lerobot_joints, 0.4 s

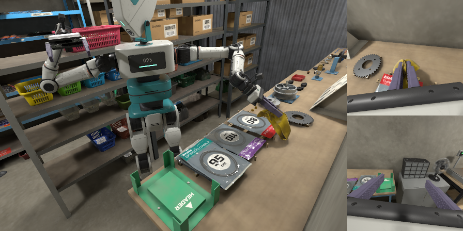R joints 16 74 65 141 -80 93 34, 336 -328 471, 93 22 -29, 23 -97 0, 128. L joints 93 73 -107 104 31 -74 -84, 559 555 134, 54 61 -58, 76 -65 1, 11. Torso joints 390. Base. Camera 1199 -107 610, -85 19 -50, 25 97 -7
{"right_j1.pos": 15.8, "right_j2.pos": 74.2, "right_j3.pos": 64.8, "right_j4.pos": 140.6, "right_j5.pos": -80.1, "right_j6.pos": 93.3, "right_j7.pos": 34.0, "right_grip.pos": 100, "left_j1.pos": 93.4, "left_j2.pos": 72.6, "left_j3.pos": -106.9, "left_j4.pos": 103.8, "left_j5.pos": 31.2, "left_j6.pos": -74.1, "left_j7.pos": -83.7, "left_grip.pos": 9, "t1.pos": 390.2, "forward.pos": 0.0, "left.pos": 0.0, "turn_left.pos": 0.0}

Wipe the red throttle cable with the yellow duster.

{"right_j1.pos": 15.8, "right_j2.pos": 74.3, "right_j3.pos": 64.8, "right_j4.pos": 140.6, "right_j5.pos": -80.1, "right_j6.pos": 93.3, "right_j7.pos": 34.0, "right_grip.pos": 100, "left_j1.pos": 89.9, "left_j2.pos": 84.4, "left_j3.pos": -107.0, "left_j4.pos": 117.3, "left_j5.pos": 27.9, "left_j6.pos": -81.7, "left_j7.pos": -77.0, "left_grip.pos": 5, "t1.pos": 390.2, "forward.pos": 0.1, "left.pos": 0.0, "turn_left.pos": 0.0}
